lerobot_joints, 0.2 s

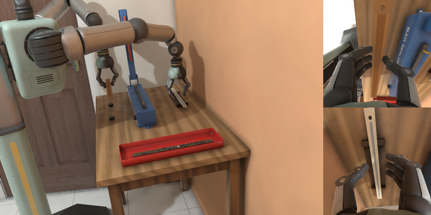R joints 94 -5 -120 38 -73 27 -23, 675 -54 54, -1 1 -100, -93 36 1, 41, tips 0 -30 145, 23 29 146, 0 29 147, -23 29 147. L joints 125 33 -124 135 -60 12 -13, 380 153 135, -1 -1 -100, 95 -33 -1, 21, tips 0 21 145, 23 -18 146, 0 -18 146, -23 -18 146. Torso joints 697. Base. Camera -81 -1224 554, 45 81 -38, 85 -52 -9
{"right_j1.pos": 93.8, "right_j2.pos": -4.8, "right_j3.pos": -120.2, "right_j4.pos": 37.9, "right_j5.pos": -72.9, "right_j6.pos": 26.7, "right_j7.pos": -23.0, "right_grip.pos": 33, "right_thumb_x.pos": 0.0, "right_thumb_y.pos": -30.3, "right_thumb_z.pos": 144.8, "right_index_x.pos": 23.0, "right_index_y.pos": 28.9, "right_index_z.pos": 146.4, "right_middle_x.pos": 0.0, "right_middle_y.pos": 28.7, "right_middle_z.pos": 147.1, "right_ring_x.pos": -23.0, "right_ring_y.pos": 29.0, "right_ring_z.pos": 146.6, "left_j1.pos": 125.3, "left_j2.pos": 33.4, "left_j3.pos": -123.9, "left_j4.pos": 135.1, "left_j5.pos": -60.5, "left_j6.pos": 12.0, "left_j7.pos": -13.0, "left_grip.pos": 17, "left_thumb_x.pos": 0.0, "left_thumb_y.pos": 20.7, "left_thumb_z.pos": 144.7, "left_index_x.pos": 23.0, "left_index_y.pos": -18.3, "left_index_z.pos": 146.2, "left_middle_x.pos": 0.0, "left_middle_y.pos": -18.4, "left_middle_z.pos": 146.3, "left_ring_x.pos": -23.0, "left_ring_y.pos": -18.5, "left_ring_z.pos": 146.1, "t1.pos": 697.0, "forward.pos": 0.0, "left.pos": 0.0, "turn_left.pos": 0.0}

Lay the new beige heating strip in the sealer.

{"right_j1.pos": 94.0, "right_j2.pos": -3.8, "right_j3.pos": -119.5, "right_j4.pos": 39.4, "right_j5.pos": -72.9, "right_j6.pos": 25.8, "right_j7.pos": -22.6, "right_grip.pos": 33, "right_thumb_x.pos": 0.0, "right_thumb_y.pos": -30.1, "right_thumb_z.pos": 144.7, "right_index_x.pos": 23.0, "right_index_y.pos": 29.0, "right_index_z.pos": 146.3, "right_middle_x.pos": 0.0, "right_middle_y.pos": 28.3, "right_middle_z.pos": 147.0, "right_ring_x.pos": -23.0, "right_ring_y.pos": 29.1, "right_ring_z.pos": 146.6, "left_j1.pos": 125.3, "left_j2.pos": 33.5, "left_j3.pos": -123.9, "left_j4.pos": 135.1, "left_j5.pos": -60.5, "left_j6.pos": 12.0, "left_j7.pos": -13.0, "left_grip.pos": 5, "left_thumb_x.pos": 0.0, "left_thumb_y.pos": 10.2, "left_thumb_z.pos": 141.4, "left_index_x.pos": 23.0, "left_index_y.pos": -12.1, "left_index_z.pos": 144.4, "left_middle_x.pos": 0.0, "left_middle_y.pos": -12.1, "left_middle_z.pos": 144.4, "left_ring_x.pos": -23.0, "left_ring_y.pos": -12.6, "left_ring_z.pos": 144.2, "t1.pos": 697.0, "forward.pos": 0.0, "left.pos": 0.0, "turn_left.pos": 0.0}
